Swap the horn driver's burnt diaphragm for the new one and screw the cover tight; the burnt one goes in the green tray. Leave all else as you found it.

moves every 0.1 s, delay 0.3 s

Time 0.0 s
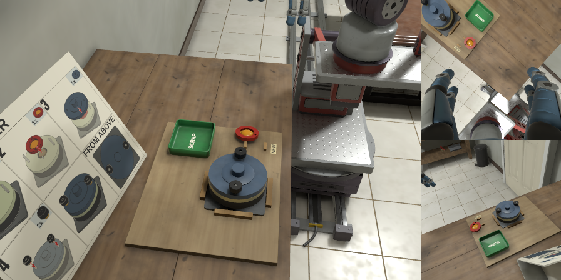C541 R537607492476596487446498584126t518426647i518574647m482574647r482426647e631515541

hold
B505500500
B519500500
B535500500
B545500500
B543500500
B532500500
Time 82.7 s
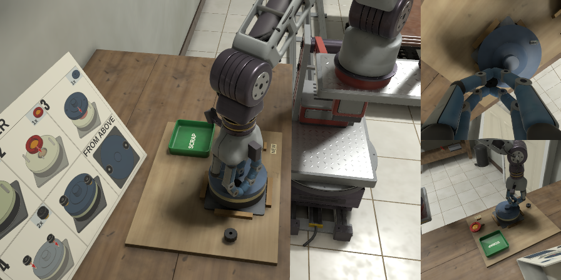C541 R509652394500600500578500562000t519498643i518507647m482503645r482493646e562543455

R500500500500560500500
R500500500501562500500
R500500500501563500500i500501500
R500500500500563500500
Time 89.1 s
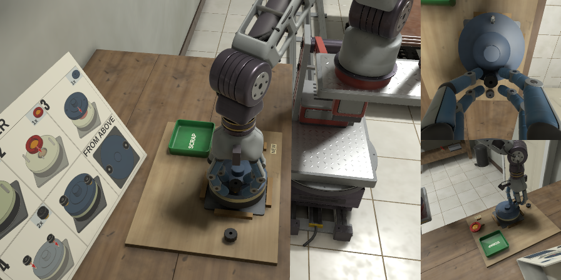C541 R509652394500600500598500480027t519479647i518521647m482521647r482480647e561543455

R500500500500561500500
R500500500501562500500
R500500500501562500500
R500500500501561500500
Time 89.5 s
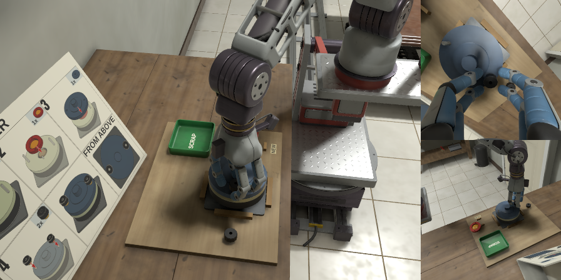C541 R509652394500600500548500412027t519479647i518521647m482521647r482479647e561543455

R500500500500561501500
R500500500500561501500
R500500500500561500500
R500500500500561500500
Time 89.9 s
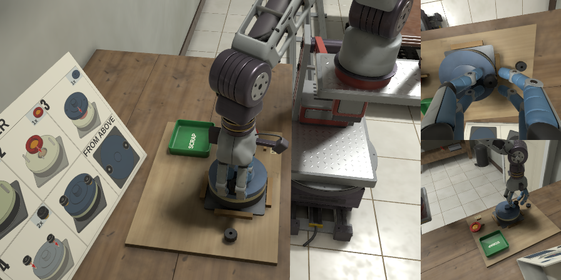C541 R509652394500600500464500407027t519479647i518521647m482521647r482479647e561543455

R500500500500561500500
R500500500501561500500
R500500500501561500500
R500500500500561500500
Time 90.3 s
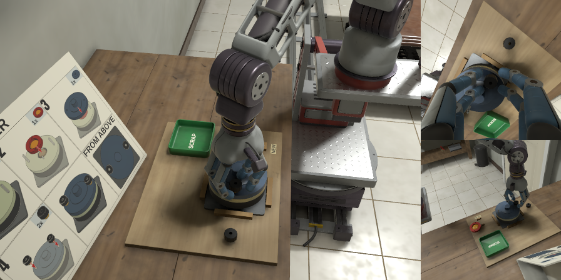C541 R509652394500600500405500467027t519479647i518521647m482521647r482479647e561543455

R500499500500561500500
R499500500500562500500
R496501500501562500500
R493501500501561500500
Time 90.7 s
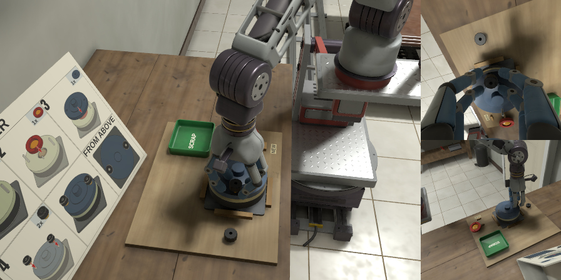C541 R509652394500600500414500551027t519479647i518521647m482521647r482479647e562543455

R491501503501561500500
R492501506500558501500
R494501506500545501500
R498500504500530500500
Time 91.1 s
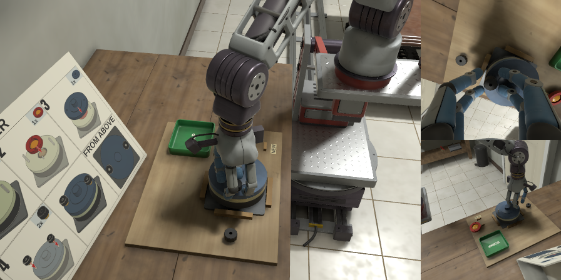C541 R507653394501600500483500599027t519479647i518521647m482521647r482479647e560544455

R499500502500515500500
R500500501
hold
hold
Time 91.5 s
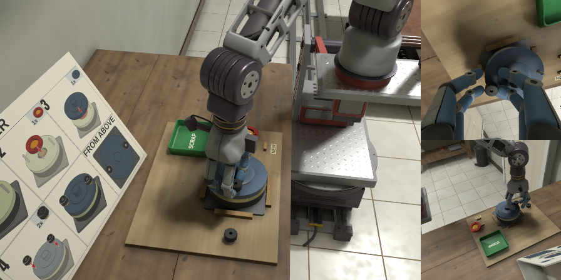C541 R505653396500600500547500588027t519479647i518521647m482521647r482479647e559544456

Rt500502500i500498500m500498500r500502500
Rt500506500i500495500m500495500r500505500
Rm500495500r500505500
Rt500501500i500498500m500499500r500502500
Rt500503498i500495498m500493497r500506497
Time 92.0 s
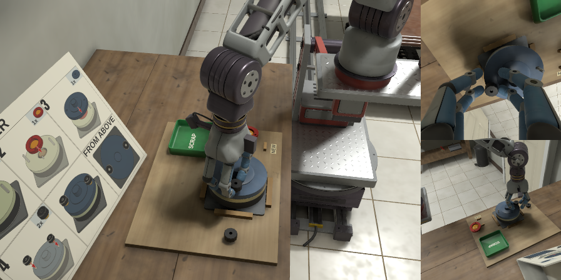C541 R505653396500600500551500586026t519479647i518521647m482521647r482479647e560544456

R500500500500499500500t500501500i500498500m500496499r500503499
R500500499500492500500m500495499r500504499
R500500498500483500500m500494500r500504500
R499500495500466500500m500494499
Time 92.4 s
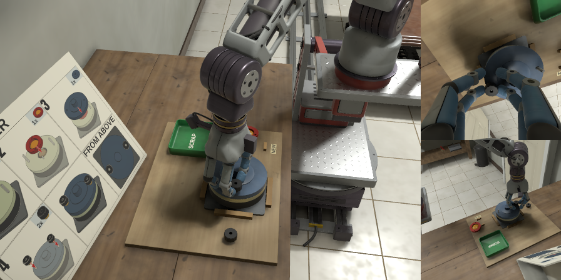C541 R505653396500600500550500586015t519485646i518516646m482519647r482482647e560544456

R499500493500451500500m500493499r500506499
R500501491500443500500m500493498
R502500491500441500500r500507498
R504501492500441500500m500492497r500508498
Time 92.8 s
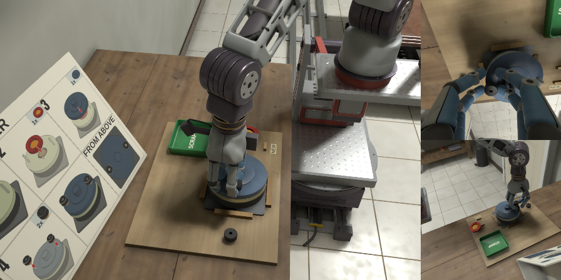C541 R505653395500600500518500598014t519485647i518515646m482518648r482481647e559544456

R505500493500441500500m500491497
R506500494499441499500r500508498
R508500495499441499500m500491497r500509498
R509500497499442500500m500490497r500510497
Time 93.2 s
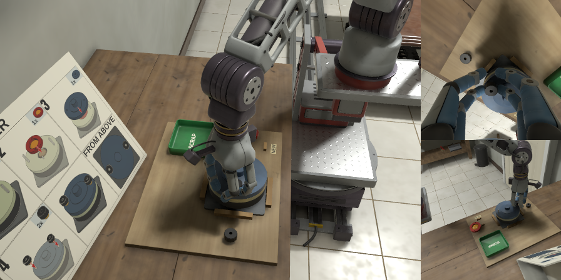C541 R505653391500600500440500580014t519485647i518515646m482518648r482482647e559546454

R509500499500441500500m500490496
R508500501500441500500m500489496r500510497
R508500502500441500500m500488496r500510496
R508499504499442500500m500488496r500511496
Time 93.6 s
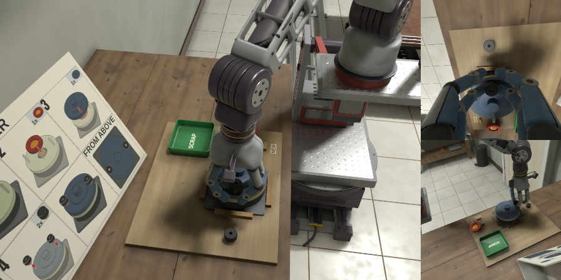C541 R509653390500600500400500509014t519485647i518515646m482518648r482482648e561545453

R507500505500441499500
R505499507500441499500m500487495r500512496
R504500508500441500500r500512495
R502499509499442500500m500486495r500513495
